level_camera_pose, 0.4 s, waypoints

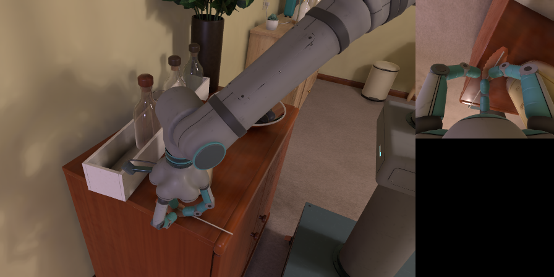R -39 516 437, -4 99 9, 51 -6 86, 21, tips 0 -20 161, 17 10 161, -18 10 162. Camera 522, 4 56 82, 100 -6 0
R490629359496599509551494586021t500500500i500500500m500500500

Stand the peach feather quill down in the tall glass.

R499628357501600505537495593021
